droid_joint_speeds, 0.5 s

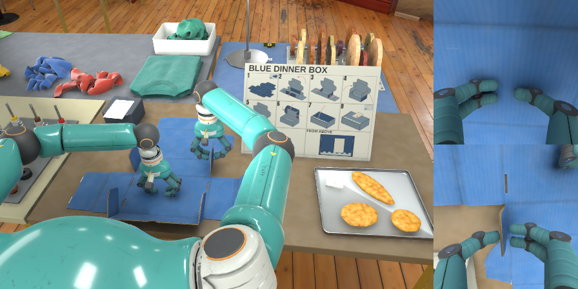R joints 90 36 -62 60 80 -93 -48, 598 -131 51, -5 0 -100, 1 100 0, 13, tips 0 -17 129, 12 13 131, -12 13 131. L joints 93 34 -79 88 81 -79 -18, 484 14 -1, 1 -3 -100, 4 100 -3, 22, tips 0 20 126, 12 -19 128, -12 -19 128. Torso joints 449. Base. Camera -206 -256 805, 75 10 -65, 9 -99 -5

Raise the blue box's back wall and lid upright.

[0.00, 0.03, -0.02, 0.09, 0.00, 0.03, 0.06, 1.00, 0.000, 0.012, 0.001, 0.000, -0.013, 0.000, 0.000, -0.015, 0.000, 0.00, 0.00, 0.00, 0.00, 0.00, 0.00, 0.00, 0.79, 0.000, 0.000, 0.000, 0.000, 0.000, 0.000, 0.000, 0.000, 0.000, 0.000, 0.000, 0.000, 0.000]
